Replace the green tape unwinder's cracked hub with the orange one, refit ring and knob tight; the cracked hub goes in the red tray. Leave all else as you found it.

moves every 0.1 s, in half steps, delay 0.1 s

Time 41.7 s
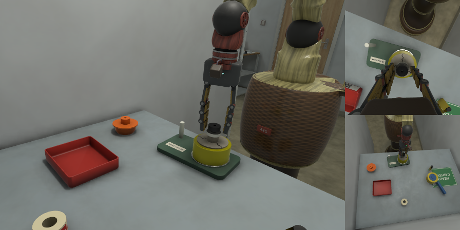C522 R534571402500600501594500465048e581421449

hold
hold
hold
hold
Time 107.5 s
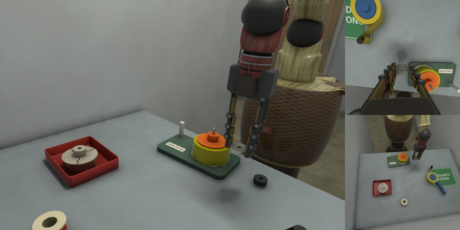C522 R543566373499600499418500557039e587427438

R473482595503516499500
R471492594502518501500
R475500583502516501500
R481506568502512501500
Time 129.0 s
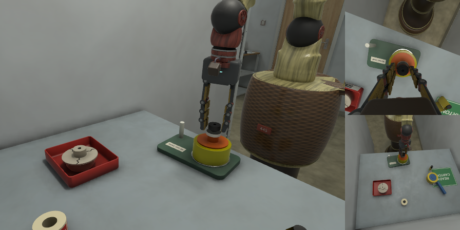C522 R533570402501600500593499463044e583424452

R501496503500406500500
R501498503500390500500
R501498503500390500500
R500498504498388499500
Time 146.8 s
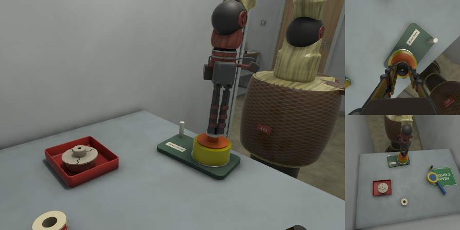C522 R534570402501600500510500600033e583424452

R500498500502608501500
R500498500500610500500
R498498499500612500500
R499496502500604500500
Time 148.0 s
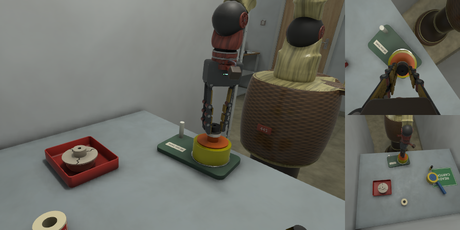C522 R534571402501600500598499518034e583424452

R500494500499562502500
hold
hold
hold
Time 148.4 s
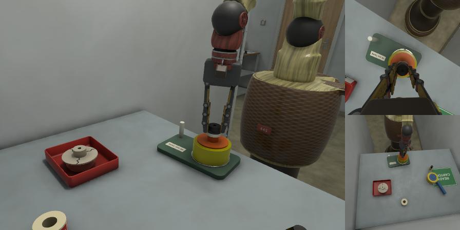C522 R534571402500600500598500481033e583424452

hold
R501496503500504500520
hold
hold
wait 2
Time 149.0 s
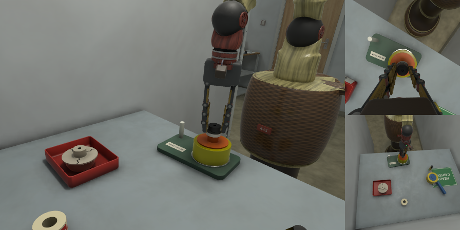C522 R534571402500600500598500480041e583424452

hold
hold
hold
R500494504
R500480504
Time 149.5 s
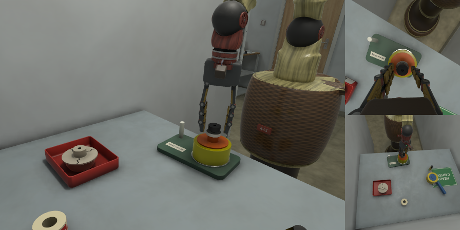C522 R534571402500600500598500479053e583424452

R501462503499500502540
R502442504495500504540
R507428508493500508540
R515428518487500514540
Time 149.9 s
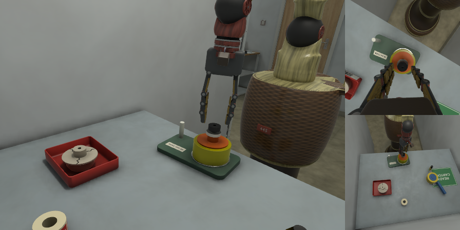C522 R534562402498600498598502479054e587420455

R523440525480500518540
R530452531479500520540
R533458535482500519540
R529468530487500514540
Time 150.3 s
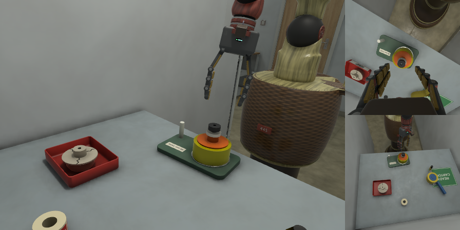C522 R539550407484597484597512478082e601411469

R522480522493500508540
R510490510497500501536
hold
R498496503
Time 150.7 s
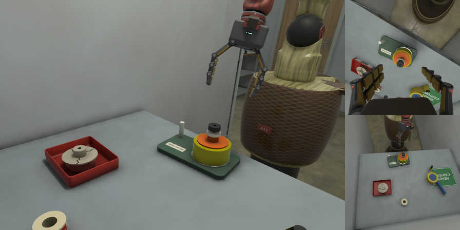C522 R543547411479596479596516478117e610407478

R500496504500500500500
hold
hold
hold
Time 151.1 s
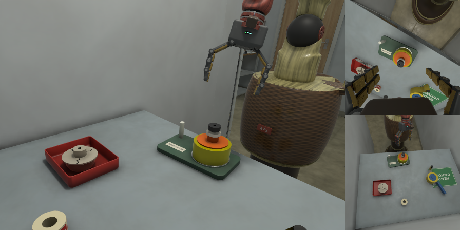C522 R543547411479596480596516478132e610407478

hold
hold
hold
hold
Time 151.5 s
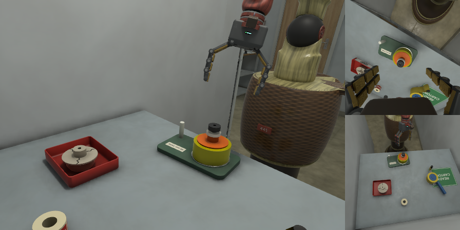C522 R543547411479596480596516478132e610407478

hold
hold
hold
hold
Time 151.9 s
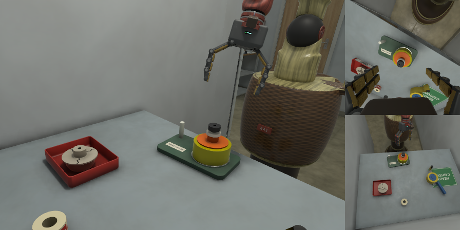C522 R543547411479596480596516478132e610407478

hold
hold
hold
hold
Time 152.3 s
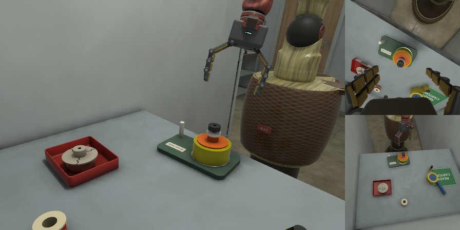C522 R543547411479596480596516478132e610407478

done
